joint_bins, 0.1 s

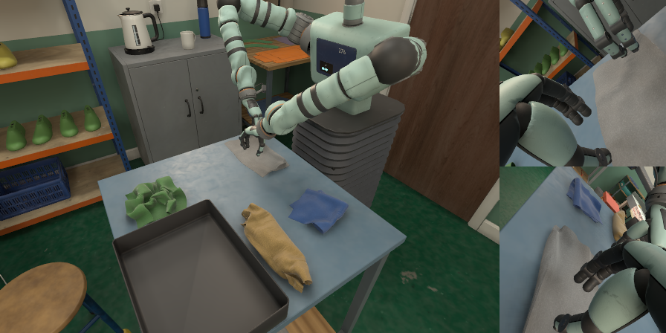R joints 118 51 -128 121 -14 -8 116, 423 -39 63, 4 12 -99, 26 96 13, 38, tips 13 14 104, 18 65 106, 3 65 105. L joints 108 54 -118 103 -33 13 119, 502 58 64, 4 -13 -99, -26 96 -13, 38, tips 13 -14 104, 18 -65 105, 4 -65 105. Torso joints 202. Base. Camera 912 711 576, -42 -68 -60, -85 53 -1

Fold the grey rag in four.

128 119 130 120 124 139 124 122 128 128 128 128 128 128 128 128 128 127 118 131 118 126 141 120 122 128 128 128 128 128 128 128 128 128 128 128 128 128
